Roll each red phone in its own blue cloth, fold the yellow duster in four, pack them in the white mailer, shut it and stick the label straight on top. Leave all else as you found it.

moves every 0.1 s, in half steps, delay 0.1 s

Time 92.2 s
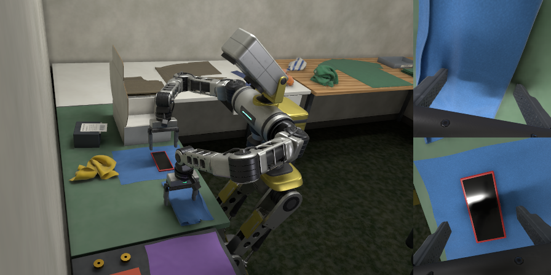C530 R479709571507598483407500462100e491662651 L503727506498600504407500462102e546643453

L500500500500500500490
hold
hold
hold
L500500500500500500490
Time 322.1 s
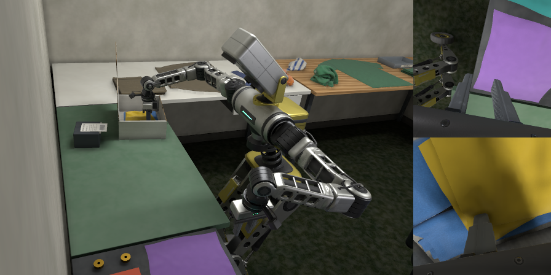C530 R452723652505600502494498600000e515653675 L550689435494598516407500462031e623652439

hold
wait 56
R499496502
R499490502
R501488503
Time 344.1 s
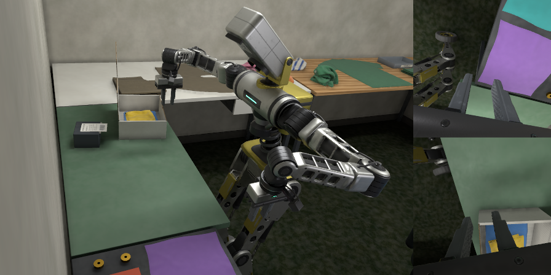C530 R478670599500600500409500459030e502634666 L560672433492598516411500455031e630635441

R499498497 B500500551
R499498497500498500500 B500500558
B500500563
B500500568
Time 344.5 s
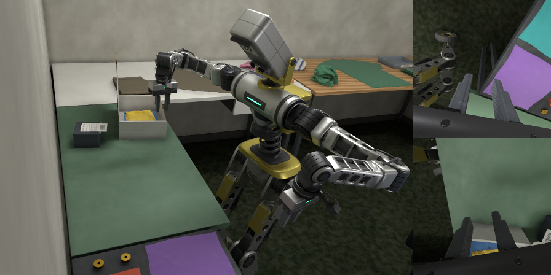C530 R473670581500600500417500444030e487634652 L582672431490598514419500441031e649635450

L502500501 B500500573
B500500576
B500500579
B500500581
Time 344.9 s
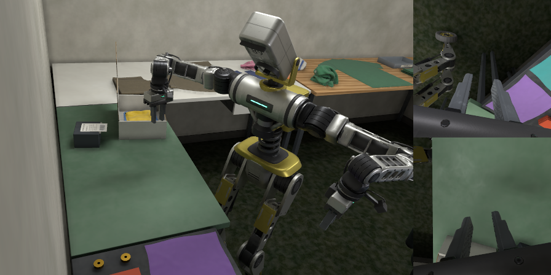C530 R473670555500600500432500427030e471634628 L612672433487598512434500425031e672635466

B500500582
B500500582
B500500581
B500500580
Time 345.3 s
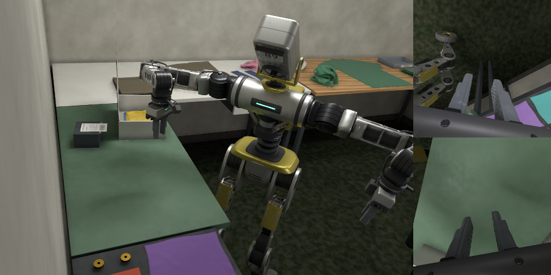C530 R479670527500600500452500412030e459634597 L644672444484598508455500411031e694635491

B500500578
B500500575
B500500571
B500500567
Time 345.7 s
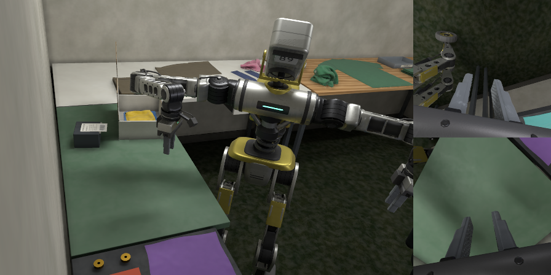C530 R489670506500600500471500404030e454634566 L668672459483598505474500403031e708635519

B500500562
B500500556
B500500549
L498500499 B500500542
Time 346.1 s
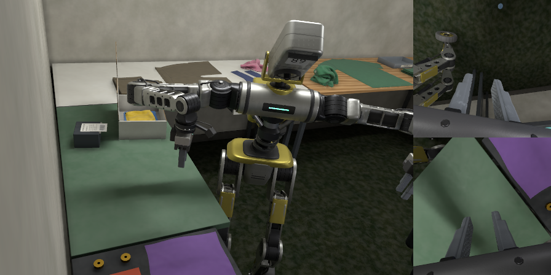C530 R503670487500600500492500400030e456634541 L688672478483598501495500400031e715635543

B500500535
B500500527
R499500502 B500500519
L499500497 B500500511
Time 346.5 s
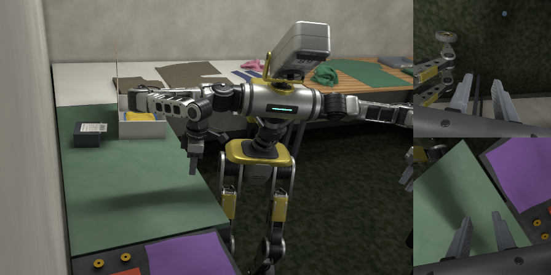C530 R511670479500600500502500400030e460634527 L696672488483598499505500400031e716635557

R497500501500502500500 B499500503
B494500500
B485500499
B475500500
